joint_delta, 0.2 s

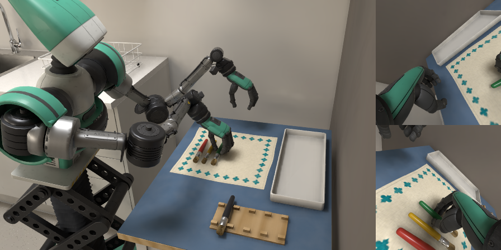R joints 84 -11 -92 74 37 -87 91, 485 201 21, 0 0 -100, 100 -5 0, 15, tips 16 30 125, 21 61 126, 4 60 125, -13 56 121, -27 58 110. L joints 37 24 15 102 31 -100 -16, 553 377 110, -1 0 -100, -98 18 1, 44, tips 15 -18 124, 21 -76 125, 4 -76 125, -12 -77 122, -28 -79 109. Torso joints 204. Base. Camera 605 -842 705, -19 85 -49, 98 19 -6

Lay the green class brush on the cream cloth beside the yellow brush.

R519519520531514478491505t500497500i500505500m500505500r500506500l500505500 L500500500500500501500501t500501500i500500500m500500500r500500500l500500500 B500500500
